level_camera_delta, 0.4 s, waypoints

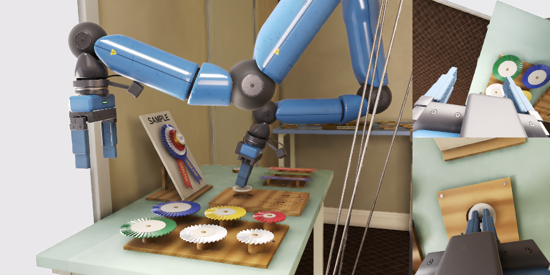R 97 312 1243, -32 94 14, 38 -1 93, 10. L -222 146 821, 0 100 0, 27 0 96, 94. Base. Camera 375, 0 14 99, 100 4 0

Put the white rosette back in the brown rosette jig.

R499509488499499500497 L500500500 B500500500
